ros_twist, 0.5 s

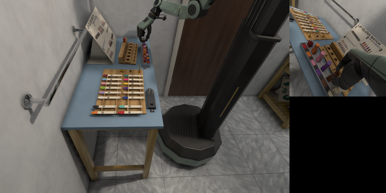R 524 -256 864, 1 0 -100, 77 63 0, 11, tips 19 35 149, 21 78 150, 8 52 90, -13 48 80. Base. Camera 328 937 1415, 9 -71 -69, -98 -18 6

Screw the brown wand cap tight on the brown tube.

twist: {linear: {x: 0.000, y: 0.001, z: 0.001}, angular: {x: -0.01, y: 0.00, z: 1.35}}
gripper: {position: 0.011}
thumb: {thumb_x: 0.000, thumb_y: 0.000, thumb_z: 0.000}
index: {index_x: 0.000, index_y: 0.000, index_z: 0.000}
middle: {middle_x: 0.000, middle_y: 0.000, middle_z: 0.000}
ring: {ring_x: 0.000, ring_y: 0.000, ring_z: 0.000}
cmd_vel: {linear: {x: 0.000, y: 0.000}, angular: {z: 0.000}}
